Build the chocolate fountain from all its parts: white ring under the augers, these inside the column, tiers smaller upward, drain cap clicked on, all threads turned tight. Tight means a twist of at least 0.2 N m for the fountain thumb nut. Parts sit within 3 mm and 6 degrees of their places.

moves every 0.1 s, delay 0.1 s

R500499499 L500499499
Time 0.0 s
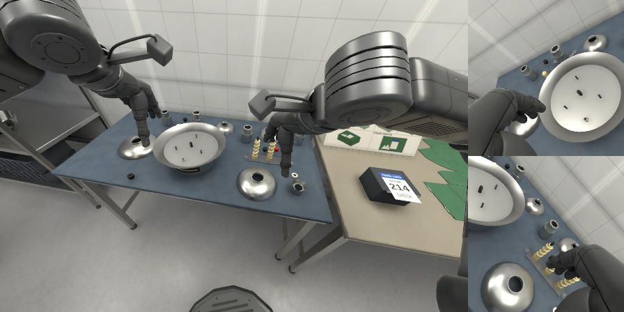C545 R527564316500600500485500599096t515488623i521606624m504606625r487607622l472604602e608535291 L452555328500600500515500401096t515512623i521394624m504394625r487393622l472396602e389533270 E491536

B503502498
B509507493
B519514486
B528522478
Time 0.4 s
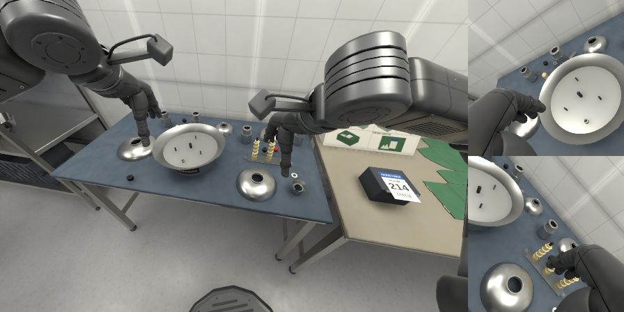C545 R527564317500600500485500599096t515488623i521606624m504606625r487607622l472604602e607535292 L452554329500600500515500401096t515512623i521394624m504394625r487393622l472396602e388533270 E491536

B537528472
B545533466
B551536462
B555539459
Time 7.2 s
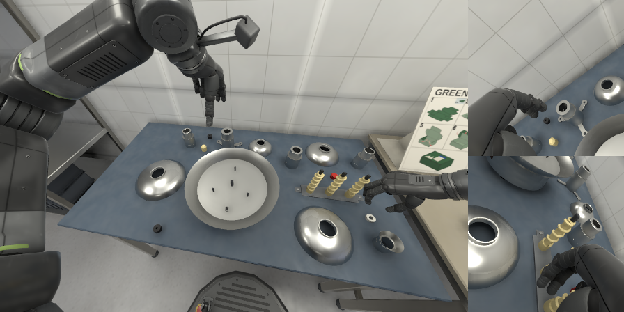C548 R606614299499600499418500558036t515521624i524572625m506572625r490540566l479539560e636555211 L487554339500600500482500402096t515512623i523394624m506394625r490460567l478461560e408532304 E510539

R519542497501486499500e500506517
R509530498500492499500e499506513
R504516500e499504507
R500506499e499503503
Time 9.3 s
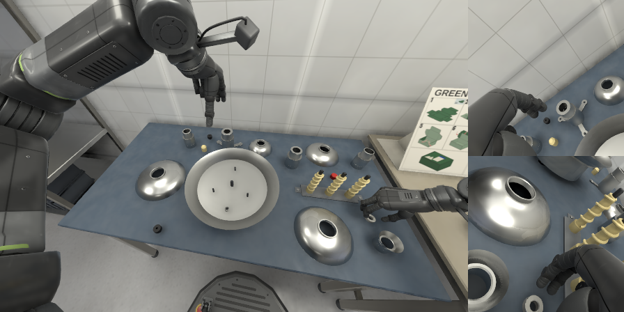C548 R613631298500600500409500542035t515522624i524572626m506572625r490540566l479539560e636559218 L487554339500600500482500402096t515512623i523394624m506394625r490460567l478461560e408532304 E510539

R499503499
R499504499
R499504499
R499504499
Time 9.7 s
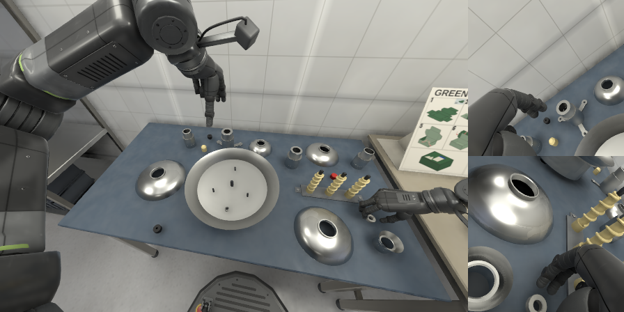C548 R613633297500600500409500542035t515522624i524572626m506572625r490540566l479539560e635560218 L487554339500600500482500402096t515512623i523394624m506394625r490460567l478461560e408532304 E510539

R499504499
R499504499
R499503500
R499503500
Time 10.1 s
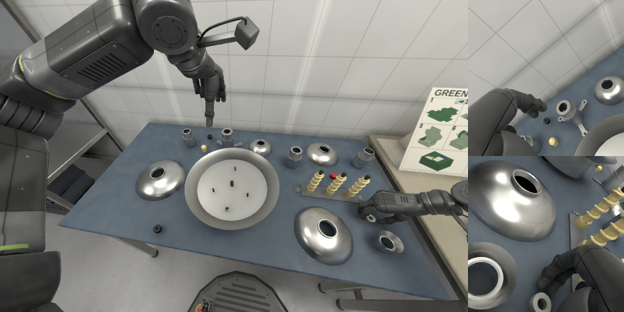C548 R613635297500600500409500542035t515522624i524572626m506572625r490540566l479539560e635560218 L487554339500600500482500402096t515512623i523394624m506394625r490460567l478461560e408532304 E510539

R499499499
Ri500501500
hold
hold
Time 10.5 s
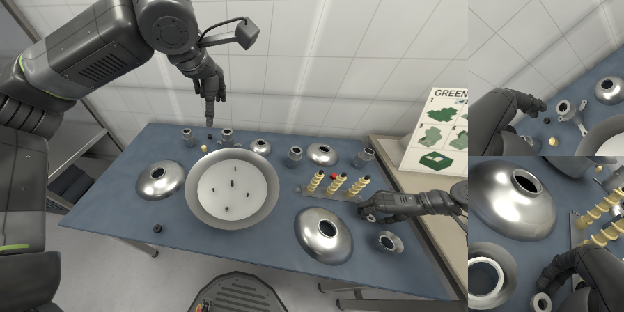C548 R613636297500600500409500542035t515521624i524571626m506572625r490540566l479539560e635561218 L487554339500600500482500402096t515512623i523394624m506394625r490460567l478461560e409532305 E510539

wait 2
Ri500498500m500498500
Rt500504500i500495500m500495500
Ri500494500
Ri500494500m500495500
Rt500503501i500494500m500495500
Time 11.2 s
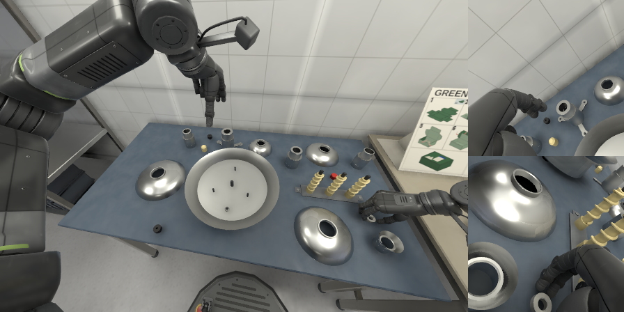C548 R613636297500600500409500542027t515525624i524567626m506567625r490540566l479539560e635561218 L487554339500600500482500402096t515512623i523394624m506394625r490460567l478461560e408532304 E510539

Rt500503501i500494500m500495500
Rt500504500i500494500m500495500
R499499500t500501500i500494500m500499500
Rt500503499i499498499m500499499
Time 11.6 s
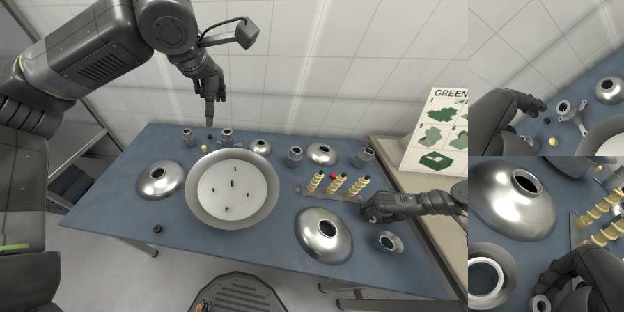C548 R613635297500600500409500542020t515526625i524561626m506563626r490540566l479539560e635561218 L487554339500600500482500402096t515512623i523394624m506394625r490460567l478461560e409532305 E510539

Rt500508498i499497498m500497498r500500499l500500499
Rt501513497i499496498m500495498r500500497l501500497
Rt501511498i499496499m500496499
R499498499r500500497l501501497
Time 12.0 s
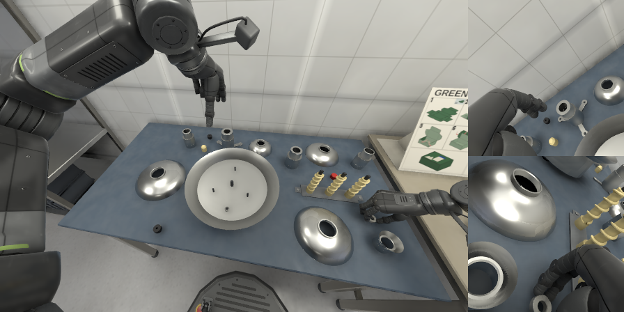C548 R613636297500600500409500542019t515528624i524560625m506563625r490540564l479539558e635561218 L487554339500600500482500402096t515512623i523394624m506394625r490460567l478461560e408532304 E510539

R498488499t501509498m500495498r500500497l501501497
R496474500500501500500
R489458502r500500497l500500498
R481447503500501500500
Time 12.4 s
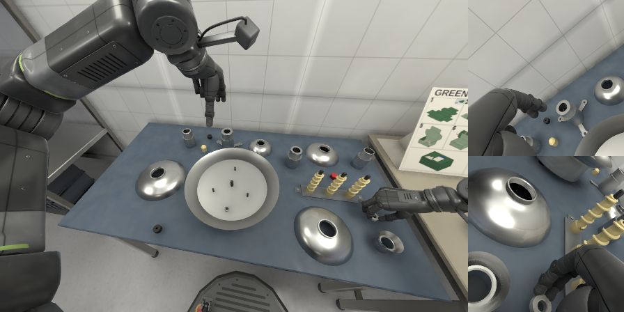C548 R612629298500600500410500543019t515528625i524560626m506563625r490540561l479540555e635560217 L487554339500600500482500402096t515512623i523394624m506394625r490460567l478461560e408532304 E510539

R473447504500501500500r500501497l500500498
R467455505500502500500
R456469508500503500500
R445480511500504500500i499495498r500501498l500501499
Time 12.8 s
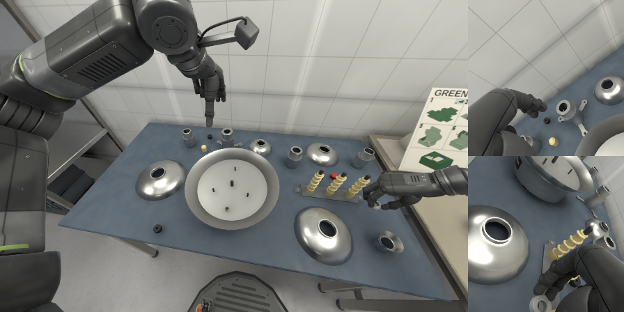C548 R601610300500600500410500545019t515528625i524560626m506563625r490541558l479540553e636556216 L487554339500600500482500402096t515512623i523394624m506394625r490460567l478461560e408532305 E510539

R436488512499504500500e498500527
R434490512500504501500
R434490511500504501500i500496499r499501499l500501499
R433490511500504501500
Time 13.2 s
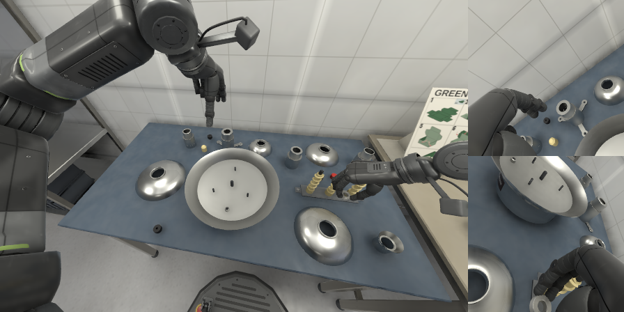C548 R576606305500600500413500549019t515528625i524560625m506563625r490542556l478541552e635557225 L487554339500600500482500402096t515512623i523394624m506394625r490460567l478461560e409532304 E510539

R433490512500505500500
R434490512500505500500e482497552
R433491512500505500500e477495554
R433492512500504500500e471495556
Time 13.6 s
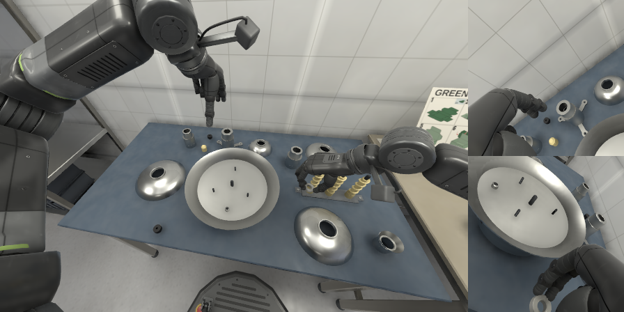C548 R550602310500600500416501554019t515528625i524560625m506563625r490542556l478542551e630557244 L487554339500600500482500402096t515512623i523394624m506394625r490460567l478461560e409532304 E510539

R434495512500504501500e466497554
R434499511500505501500t501511497i499495498r500501500
R434501512501505501500t501512497m500494498
R434502511501505500500t501513497
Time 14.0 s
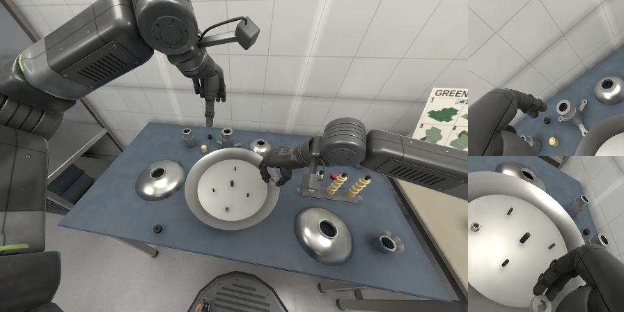C548 R524601315500600499420501559018t515528625i524560625m506563625r490543556l478542551e617555266 L487554339500600500482500402096t515512623i523394624m506394625r490460567l478461560e409532304 E510539

R439503511500504500500
R446504509500504500500e453500533
R462508506
R477512503
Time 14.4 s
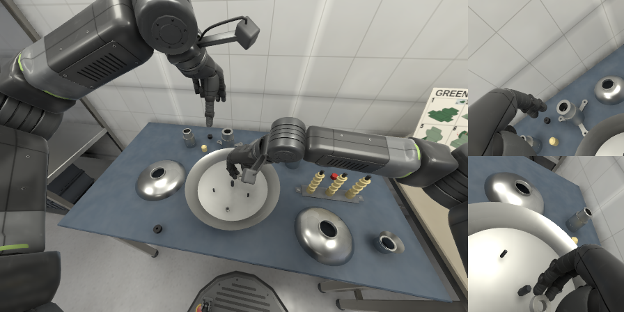C548 R500603320501600499423501564018t515528625i524560625m507563625r490543556l478542551e597556283 L487554339500600500482500402096t515512623i523394624m506394625r490460567l478461560e409532304 E510539

R491511501
R498505500
R501500500501501501500
hold
